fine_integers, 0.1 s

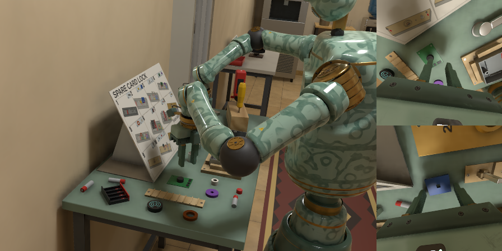R 506 -215 21, 1 -1 -100, 10 -100 1, 68. L 444 204 63, 1 -2 -100, -69 -73 1, 32. Base. Camera 208 1251 613, 21 -90 -37, -96 -26 8
50563,-21519,2141,31319,1549,186,6804,44391,20379,6284,29076,-11567,236,3200,0,0,0

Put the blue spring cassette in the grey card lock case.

50617,-21620,1757,31318,1550,200,6804,45364,22499,5836,29078,-11879,73,3200,1,16,1
